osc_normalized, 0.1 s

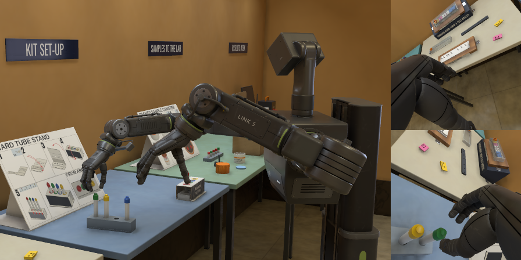R 658 -205 135, 0 0 -100, 75 66 0, 32, tips 12 17 104, 20 61 105, 5 62 105, -9 34 56, -18 33 50. L 461 338 302, -1 0 -100, -99 15 1, 81, tips 12 10 103, 18 -89 104, 3 -90 105, -10 -90 102, -24 -88 86. Base. Camera 513 1496 605, -10 -98 -16, -99 10 2

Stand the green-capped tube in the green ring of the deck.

[0.003, -0.006, -0.052, 0.000, 0.000, 0.000, 0.20, 0.000, 0.000, 0.000, 0.000, 0.000, 0.000, 0.000, 0.000, 0.000, 0.000, 0.000, 0.000, 0.000, 0.000, 0.000, 0.000, 0.000, 0.000, 0.000, 0.000, 0.000, -1.00, 0.000, 0.000, 0.000, 0.000, 0.000, 0.000, 0.000, 0.000, 0.000, 0.000, 0.000, 0.000, 0.000, 0.000, 0.000, 0.000, 0.000, 0.000]
